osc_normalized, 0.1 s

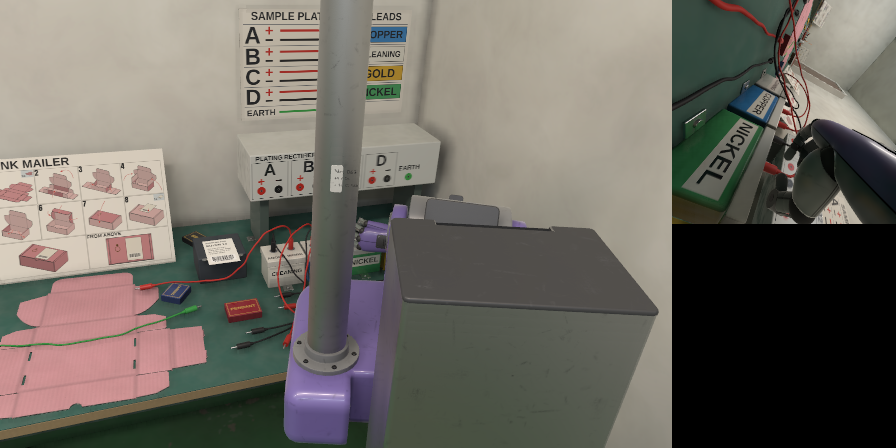R 654 104 111, 88 43 -18, -41 90 14, 6, tips 17 30 104, 18 65 105, 6 36 84, -8 31 77, -18 32 69. Base. Camera -641 176 819, 88 -1 -47, 2 -100 5

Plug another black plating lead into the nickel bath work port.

[-0.008, -0.081, -0.006, -0.128, -0.018, 0.078, 0.88, 0.000, 0.000, 0.000, 0.000, 0.000, 0.000, 0.000, 0.000, 0.000, 0.000, 0.000, 0.000, 0.000, 0.000, 0.000, 0.000, 0.000, 0.000]
